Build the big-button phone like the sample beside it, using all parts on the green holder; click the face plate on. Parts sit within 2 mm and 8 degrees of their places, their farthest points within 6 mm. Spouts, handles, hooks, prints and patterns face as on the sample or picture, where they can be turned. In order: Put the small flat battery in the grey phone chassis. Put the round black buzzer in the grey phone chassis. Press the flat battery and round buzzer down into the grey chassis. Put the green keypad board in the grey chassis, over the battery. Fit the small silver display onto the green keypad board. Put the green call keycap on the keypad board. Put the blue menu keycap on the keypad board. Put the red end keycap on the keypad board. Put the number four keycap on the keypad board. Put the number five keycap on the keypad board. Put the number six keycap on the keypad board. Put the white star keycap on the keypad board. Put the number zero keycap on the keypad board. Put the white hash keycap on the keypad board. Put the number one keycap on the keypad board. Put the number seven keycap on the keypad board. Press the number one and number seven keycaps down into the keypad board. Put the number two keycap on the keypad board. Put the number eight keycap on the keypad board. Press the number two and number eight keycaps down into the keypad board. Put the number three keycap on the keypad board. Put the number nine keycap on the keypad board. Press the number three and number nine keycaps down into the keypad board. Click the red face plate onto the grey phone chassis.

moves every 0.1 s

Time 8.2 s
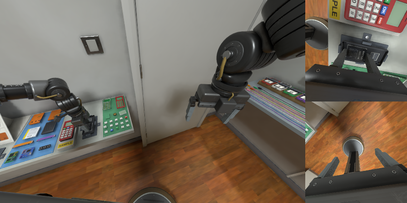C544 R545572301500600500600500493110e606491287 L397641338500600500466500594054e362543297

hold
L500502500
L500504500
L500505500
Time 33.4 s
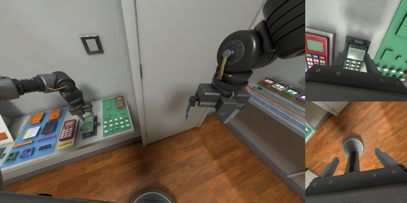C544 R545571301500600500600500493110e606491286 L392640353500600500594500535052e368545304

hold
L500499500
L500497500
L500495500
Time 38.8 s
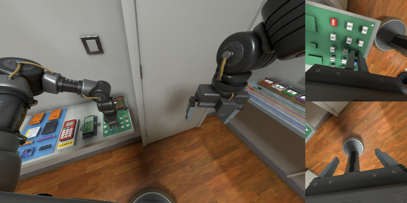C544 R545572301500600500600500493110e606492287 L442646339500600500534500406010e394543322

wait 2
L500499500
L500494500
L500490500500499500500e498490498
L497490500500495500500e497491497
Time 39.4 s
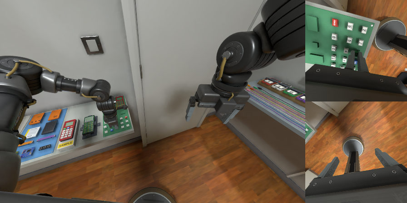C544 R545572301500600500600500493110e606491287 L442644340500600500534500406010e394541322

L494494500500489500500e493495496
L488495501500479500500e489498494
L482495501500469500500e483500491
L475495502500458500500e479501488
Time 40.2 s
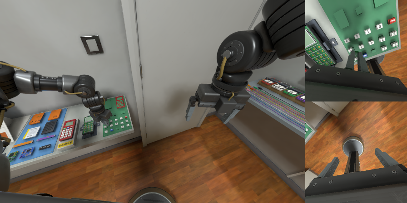C544 R545572301500600500600500493110e606491287 L425639341500600500598500481010e379541313

L466495502500440501500
L466495503500440501500
L466496503500441500500e480502482
L467497503500440500500e482502483
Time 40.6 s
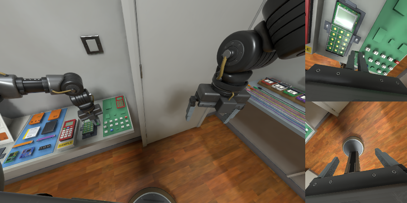C544 R545572301500600500600500493110e606491287 L411637342500600500579500561010e370543305

L467497503500441500500e484503484
L468497502500443500500e486504485
L469498502500446500500
L473499502500452501500
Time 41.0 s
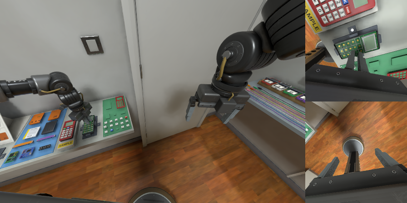C544 R545572301500600500600500493110e606491287 L398636343500600500510500600010e363544299

L478500502500461500500
L485501501500473500500
L491503501500483500500
L497505501500492501500
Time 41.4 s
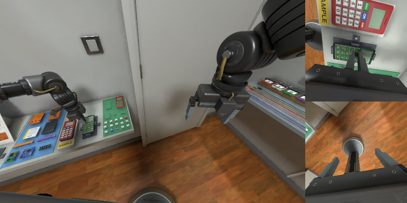C544 R545572301500600500600500493110e606491287 L391636344500600500468500595010e361546296

L499506500
L500504500500500500500
hold
hold
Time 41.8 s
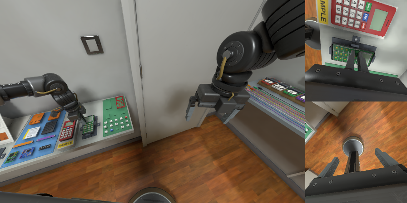C544 R545572301500600500600500493110e606491287 L390638344500600500466500594010e361547296

hold
L500503500
L500506500
L500510500
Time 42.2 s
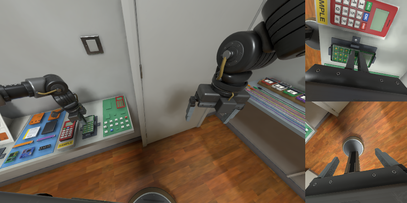C544 R545572301500600500600500493110e606491287 L390640344500600500466500594010e361548296

L500511500
hold
L500507499
hold
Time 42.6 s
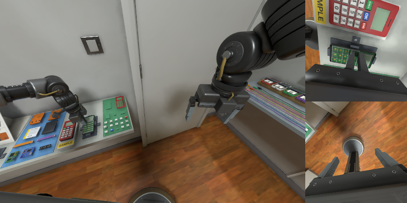C544 R545572301500600500600500493110e606492287 L390641345500600501466499594010e361549297

hold
L500504499
L500501500499500500510
L500500500499500499509
hold
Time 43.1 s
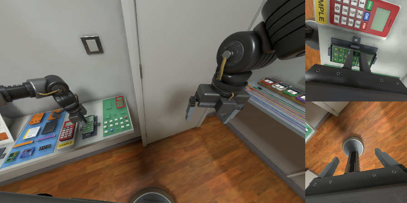C544 R545572301500600500600500493110e606491287 L390640344500600500466500594020e361548297

L499501500500500500500
L500500499
L500496499
L501492500
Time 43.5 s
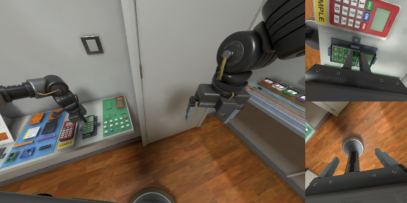C544 R545572301500600500600500493110e606491287 L390640344500600500466500594019e361548296

L509491499e501492501
L520494496e504493505
L537498492e510495512
L550501490
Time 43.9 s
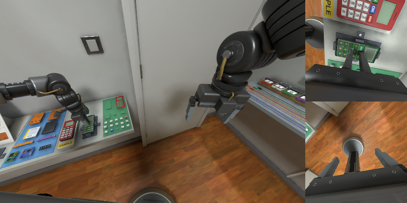C544 R545572301500600500600500493110e606491287 L398638343500600500466500594019e363546299

L556503489
L557505489
L557507488
L554508489
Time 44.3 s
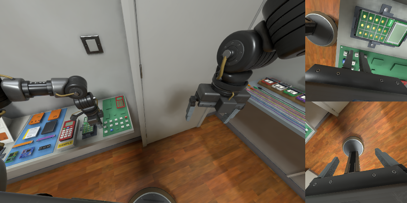C544 R545572301500600500600500493110e606491286 L421639338500600500466500594019e374547309

L544509491e528504523
L530509493
L515507497
L505506499
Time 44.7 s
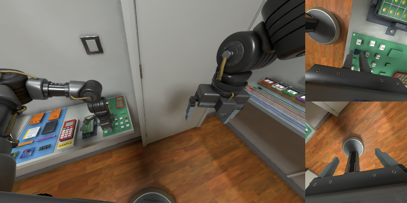C544 R545572301500600500600500493110e606491287 L435643335500600500466500594019e383549317

L499504500
hold
hold
hold
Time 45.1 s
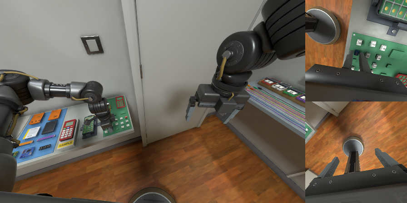C544 R545572301500600500600500493110e606491287 L435644335500600500466500594019e383550317

L500503500
L499506501
hold
hold
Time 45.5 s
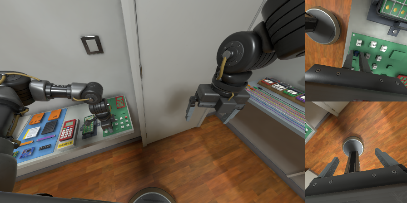C544 R545572301500600500600500493110e606491287 L434646335500600500466500594019e383551317

hold
L501500499501500500487
hold
L500500500500500500500
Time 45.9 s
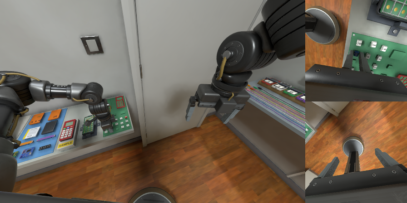C544 R545572301500600500600500493110e606491287 L435646335500600501466499594011e383551317

hold
L500500500
hold
L500497500
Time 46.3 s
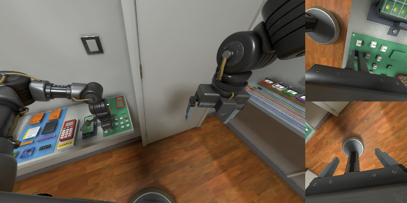C544 R545572301500600500600500493110e606491287 L435646335500600500466500594010e383551317

L500492500
L496488501
L488488503
L475489506
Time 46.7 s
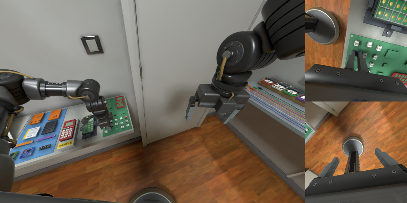C544 R545572301500600500600500493110e606491287 L431641336500600500466500594010e381549315

L461490510
L452490513e471491476
L449491513
L449492513
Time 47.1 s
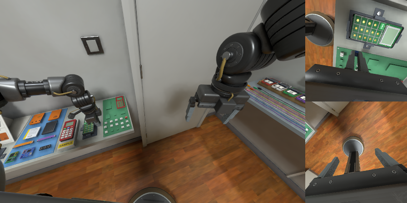C544 R545572301500600500600500493110e606492287 L412638341501600500466500594010e371546306

L449494513
L456496511
L467499508
L480503505
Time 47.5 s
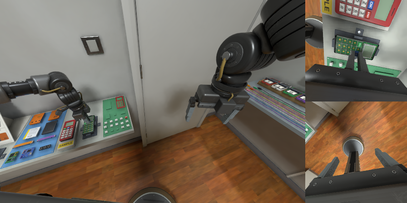C544 R545572301500600500600500493110e606492287 L396637345500600500466500594010e364546299

L492506503
L499506501
L501503500
hold
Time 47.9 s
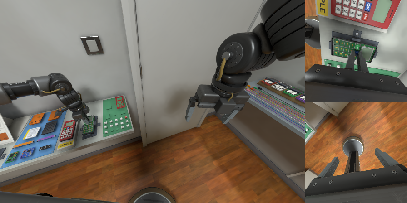C544 R545572301500600500600500493110e606492287 L395639346500600500466500594010e363548299

hold
L500502499
L500506499
L501509500
L501511500
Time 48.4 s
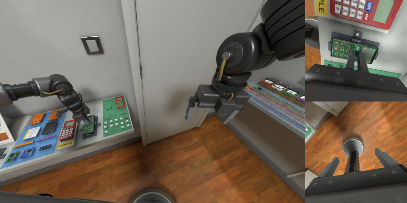C544 R545572301500600500600500493110e606492287 L395641346500600500466500594010e363549299

L500508500
hold
hold
hold
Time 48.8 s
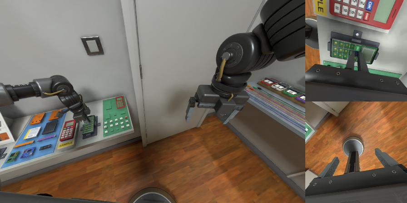C544 R545572301500600500600500493110e606492288 L395641346500600501466499594010e363549300

L500504500
L500501500499501500510
L500500500e501496501
hold
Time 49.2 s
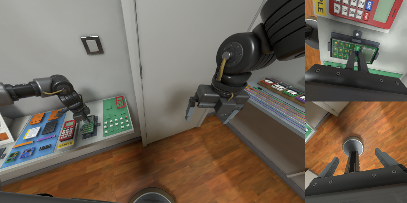C544 R545572301500600500600500493110e606492287 L395641346500600500466500594014e364548300

hold
hold
L500495500
L501492500
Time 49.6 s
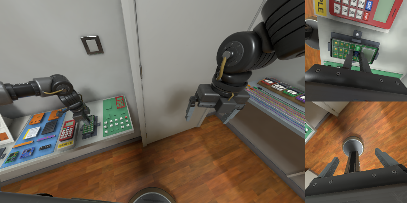C544 R545572301500600500600500493110e606491287 L395640346500600500466500594020e364547300

L507492502
L515495504
L527498507
L538501510
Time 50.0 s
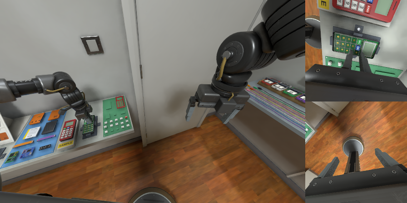C544 R545572301500600500600500493110e606492287 L401638347500600500466500594020e367546303

L548502513
L552503514e533498529
L555503515
L555503515
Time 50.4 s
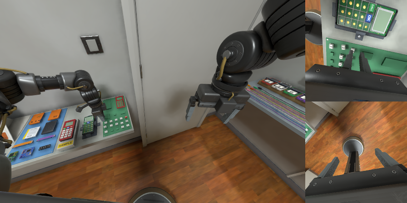C544 R545572301500600500600500493110e606491287 L421639353499600500466500594020e381546315

L555504514
L553506514501499499500
L550506514
L544506512e541502517
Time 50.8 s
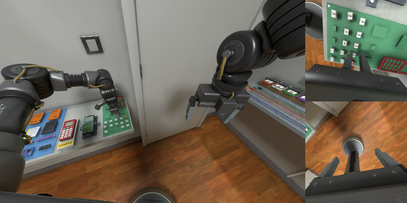C544 R545572301500600500600500493110e606491287 L443641359500600500466500594020e398549325

L533505508e532501512
L521504506e521502507
L509505502500500500500e510506503
L502505500
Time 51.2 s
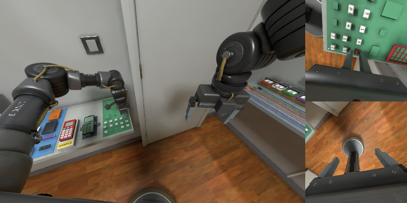C544 R545572301500600500600500493110e606491287 L452643361500600500466500594020e407550328

L500503500
hold
hold
hold
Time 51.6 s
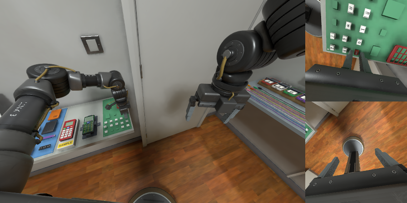C544 R545572301500600500600500493110e606491287 L453644361500600500466500594020e408551328

L499503500
L498506500
hold
L500502500
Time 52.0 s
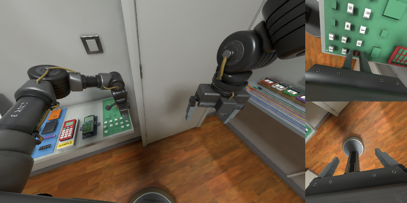C544 R545572301500600500600500493110e606491287 L452645361500600500466500594020e408552328

hold
L500500500500500500487
hold
hold
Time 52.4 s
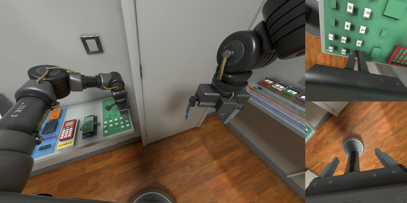C544 R545572301500600500600500493110e606491287 L452646361500600500466500594010e407552328

L500500500
L500497500
L500492500
L496489499500500500490
